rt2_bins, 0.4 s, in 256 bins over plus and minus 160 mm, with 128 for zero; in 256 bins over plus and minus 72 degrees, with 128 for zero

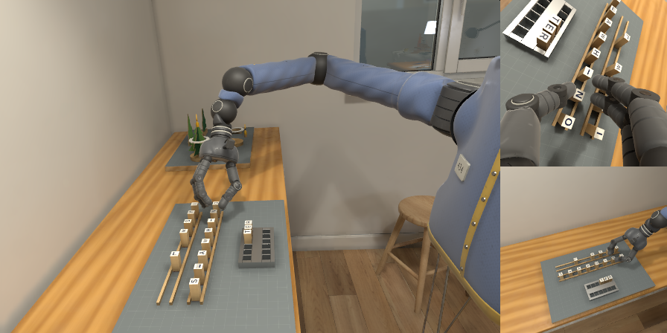R 726 -170 98, 9 63 -77, 88 31 36, 22, tips 0 -23 177, 15 22 178, -15 22 178. Base. Camera 558 710 543, 7 -93 -37, -100 -5 -6

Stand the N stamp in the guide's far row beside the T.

0 128 129 128 128 128 128 217 128 128 128 128 128 128 128 128 128 128 128 128
